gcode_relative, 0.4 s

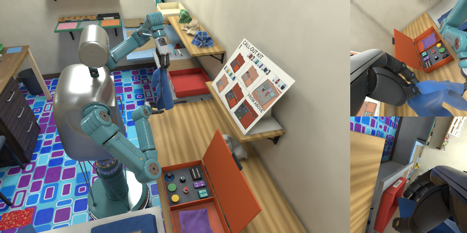R 368 35 194, 82 31 -47, -36 93 0, 42, tips 15 18 124, 21 75 125, 4 75 125. L 401 39 464, 0 0 -100, -26 97 0, 0, tips 18 -45 122, 26 -58 125, 5 -52 123. Base. Camera 234 -949 1012, 17 73 -66, 97 -23 0

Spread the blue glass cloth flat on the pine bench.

T1 G91 G1 X0.0 Y0.0 Z2.6 A0.0 B0.0 C0.0 S35.1
T1 M100 (thumb) -0.1 5.2 0.0
T1 M100 (index) 0.0 -4.6 0.0
T1 M100 (middle) 0.0 -5.6 0.1
